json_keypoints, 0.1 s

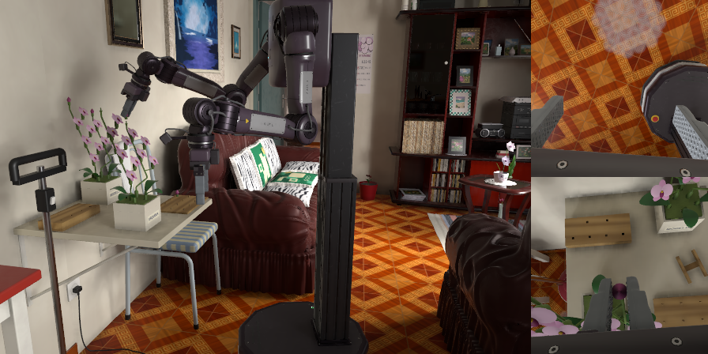R 665 -108 410, 48 -14 -86, -27 -96 1, 13. L 342 440 252, 0 0 -100, 0 -100 0, 110. Base. Camera 246 1493 542, -6 -97 -23, -100 6 0
{"right": {"points": [607.4, -91.3, 514.2, 669.9, -92.2, 410.4, 660.7, -124.4, 410.6]}, "left": {"points": [342.5, 439.9, 372.4, 342.3, 374.7, 252.5, 342.3, 504.7, 252.3]}, "base": [0.0, 0.0, 0.000]}

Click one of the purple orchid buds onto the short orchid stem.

{"right": {"points": [607.9, -90.5, 510.9, 669.6, -94.3, 407.0, 661.5, -122.0, 407.2]}, "left": {"points": [342.4, 439.9, 372.4, 342.2, 374.7, 252.5, 342.2, 504.7, 252.3]}}
